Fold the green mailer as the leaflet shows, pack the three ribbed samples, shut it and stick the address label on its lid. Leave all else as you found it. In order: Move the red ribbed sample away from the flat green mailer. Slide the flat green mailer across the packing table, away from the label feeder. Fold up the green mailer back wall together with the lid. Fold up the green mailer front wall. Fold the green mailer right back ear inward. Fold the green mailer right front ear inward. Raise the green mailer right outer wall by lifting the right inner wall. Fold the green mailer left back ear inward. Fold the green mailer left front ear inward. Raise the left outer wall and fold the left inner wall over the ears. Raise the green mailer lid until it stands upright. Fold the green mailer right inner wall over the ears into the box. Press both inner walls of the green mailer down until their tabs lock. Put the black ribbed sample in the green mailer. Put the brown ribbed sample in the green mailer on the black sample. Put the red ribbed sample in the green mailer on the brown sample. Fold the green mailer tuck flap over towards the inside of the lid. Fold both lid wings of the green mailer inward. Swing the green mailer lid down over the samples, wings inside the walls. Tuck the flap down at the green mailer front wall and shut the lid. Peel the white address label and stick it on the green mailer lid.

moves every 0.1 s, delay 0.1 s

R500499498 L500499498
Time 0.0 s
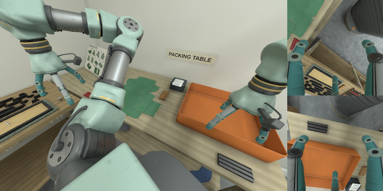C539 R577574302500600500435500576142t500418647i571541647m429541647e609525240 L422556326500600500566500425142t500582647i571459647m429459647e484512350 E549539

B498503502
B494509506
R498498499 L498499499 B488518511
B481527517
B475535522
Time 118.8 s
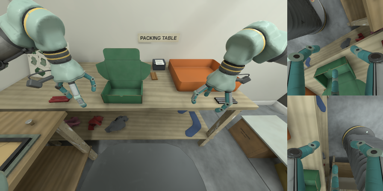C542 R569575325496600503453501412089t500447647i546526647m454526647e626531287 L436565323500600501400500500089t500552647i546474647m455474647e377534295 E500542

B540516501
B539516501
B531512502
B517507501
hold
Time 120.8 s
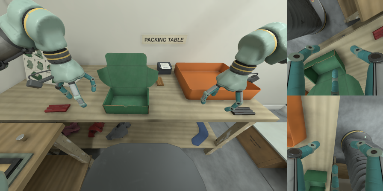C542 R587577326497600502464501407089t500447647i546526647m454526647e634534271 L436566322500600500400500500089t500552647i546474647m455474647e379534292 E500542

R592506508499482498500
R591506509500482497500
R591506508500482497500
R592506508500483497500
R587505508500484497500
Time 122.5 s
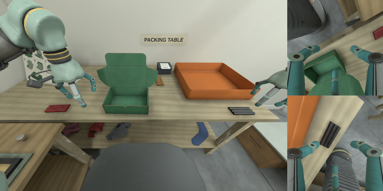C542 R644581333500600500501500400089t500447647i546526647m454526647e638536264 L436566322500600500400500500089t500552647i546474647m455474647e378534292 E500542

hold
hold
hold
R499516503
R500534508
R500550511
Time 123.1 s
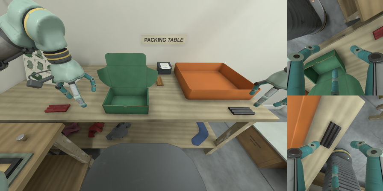C542 R644586334500600500501500400089t500447647i546526647m454526647e638538265 L436566322500600500400500500089t500552647i546474647m455474647e378534292 E500542

R500553512
R499548509
R499540505
R499532502e499509505
R499526500
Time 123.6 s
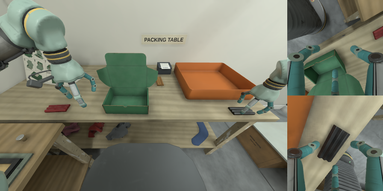C542 R644607338500600499501499400089t500447647i546526647m454526647e638545267 L436566322500600500400500500089t500552647i546474647m455474647e378534292 E500542

R499517499
hold
hold
hold
hold
hold
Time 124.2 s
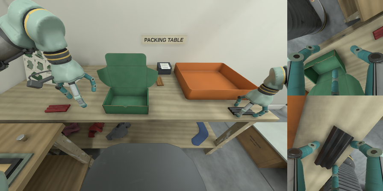C542 R644610338500600500501500400089t500447647i545526647m454526647e638546267 L436566322500600500400500500089t500552647i546474647m455474647e378534292 E500542

hold
R500499499
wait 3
Rt500508500i493496500m507496500
Rt500512496i490494495m510494496
Rt500512494i490494495m510494495
Rt500505498i497499500m503498500
Rt500506502i496496502m504496502
Rt500510501i489492500m512492500
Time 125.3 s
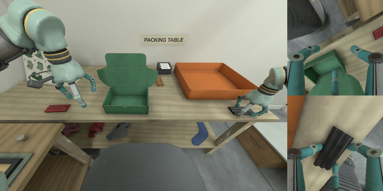C542 R644611338500600500501500400072t500456644i537523644m463523644e638546267 L436566322500600500400500500089t500552647i546474647m455474647e378534292 E500542

Rt500514499i485490497m516490497
Ri488491497m512491497
Rt500518495i491490497m508490497
Ri495489497m505489497
R499492499t500516496m504489498
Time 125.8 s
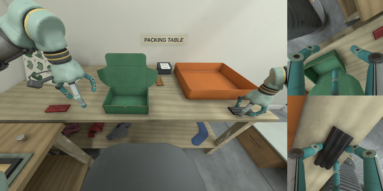C542 R644610338500600500501500400060t500457646i528521644m472521645e638546267 L436566322500600500400500500089t500552647i546474647m455474647e378534292 E500542

R499481499i496488498m504488498
R499465496
R498449491i497487498m503487498
R495439485
R490434482500501500500
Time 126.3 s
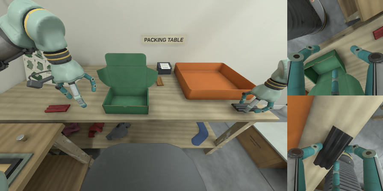C542 R644597336500600500501500400060t500455646i528520644m472520645e638542265 L436566322500600500400500500089t500552647i546474647m455474647e378534292 E500542

R474442481500502500500i498488498m502488498
R451458483500504500500
R431475486500505500500i499488498m501488498
R419488488500506500500
R415495489501506500500i500487498m500488498
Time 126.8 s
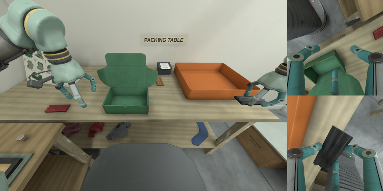C542 R621580329500600501495501400060t500455646i528519644m471519645e639537262 L436566322500600500400500500089t500552647i546474647m455474647e378534292 E500542

R413499489501506500500
R413500489501506500500e488492526
R413500489501506501500e483489533
R412500489501507501500
R412500489501507501500
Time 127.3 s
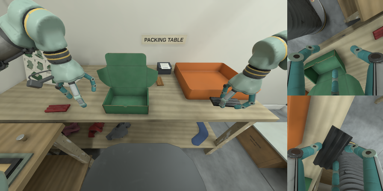C542 R589580326501600502487503401060t500454646i529518644m472519645e634534272 L436566322500600500400500500089t500552647i546474647m455474647e378534292 E500542

R412500489501507501500
R413500489501506501500
R413500489500506501500
R413500489500506501500
R413500489501506501500
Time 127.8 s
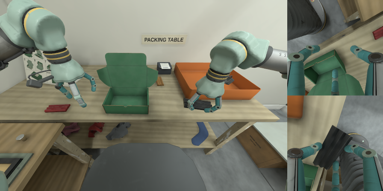C542 R551581321502600503477504403060t500454646i529518644m472519645e618530294 L436566322500600500400500500089t500552647i546474647m455474647e379534292 E500542

R413500489501506501500
R413500489501507501500
R414499489501507501500
R429499490501506501500
R455499493
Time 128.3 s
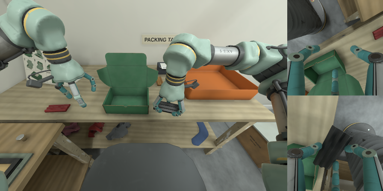C542 R519581317502600505469505405060t500454646i529518644m472519645e588528314 L436566322500600500400500500089t500552647i546474647m455474647e379534291 E500542

hold
hold
hold
hold
hold
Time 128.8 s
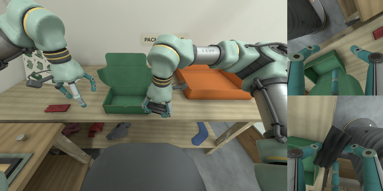C542 R514581317502600505468505405060t500454646i529518644m472519645e583528316 L436566322500600500400500500089t500552647i546474647m455474647e379534292 E500542

hold
hold
R502499499
hold
hold
hold
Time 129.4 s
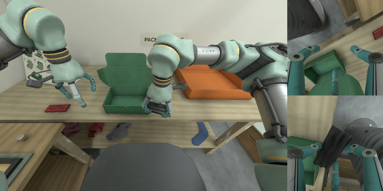C542 R514581317502600505468505405060t500454646i529518644m472519645e583528316 L436566322500600500400500500089t500552647i546474647m455474647e379534291 E500542

R501499499 B501500501
B506501510
B515504526
B525507543
B532509556
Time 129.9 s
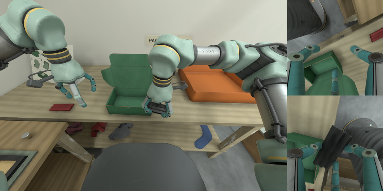C542 R514581318501600505468505405060t500454646i529518644m472519645e585529313 L436566323500600500400500500089t500552647i546474647m455474647e380534294 E500542

B536510563
B536510563
Rt500519496i500489499m499489499 B533510557
B526508545
B516505529
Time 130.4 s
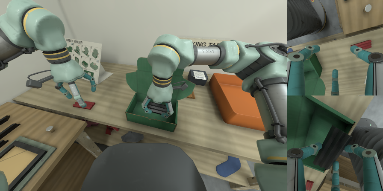C542 R515581316502600505468505405060t500454646i529519645m471519645e584528315 L436566321500600500400500500089t500552647i546474647m455474647e379534290 E500542

B506501512
hold
hold
hold
hold
